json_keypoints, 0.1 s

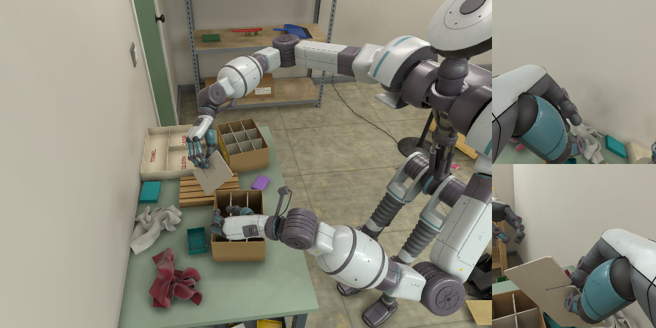R 727 -366 275, 9 52 -85, 90 32 30, 0, tips 22 48 152, 30 65 154, 6 66 154. L 780 -123 288, -2 -89 -46, -100 2 0, 17, tips 22 -40 153, 29 -77 155, 5 -77 155. Base. Camera 1051 493 1084, -36 -65 -67, -87 50 -1
{"right": {"points": [715.8, -428.4, 377.2, 718.0, -369.1, 272.4, 736.0, -362.6, 278.4], "thumb": [21.5, 47.8, 152.3], "index": [29.9, 65.4, 154.0], "middle": [6.1, 65.8, 154.0]}, "left": {"points": [781.5, -16.3, 342.9, 761.0, -122.7, 288.1, 798.0, -123.3, 288.0], "thumb": [21.8, -39.5, 153.3], "index": [29.5, -77.0, 154.6], "middle": [5.4, -76.7, 154.8]}, "base": [0.0, 0.0, 0.000]}

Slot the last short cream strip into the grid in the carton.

{"right": {"points": [732.7, -414.2, 369.5, 732.2, -334.7, 279.1, 751.4, -331.8, 283.7], "thumb": [23.5, 67.8, 144.6], "index": [28.9, 52.6, 147.9], "middle": [6.6, 58.8, 150.4]}, "left": {"points": [781.3, -16.3, 343.1, 760.8, -122.7, 288.4, 797.8, -123.3, 288.3], "thumb": [21.8, -39.6, 153.3], "index": [29.4, -76.9, 154.7]}, "base": [0.0, -0.1, 0.000]}
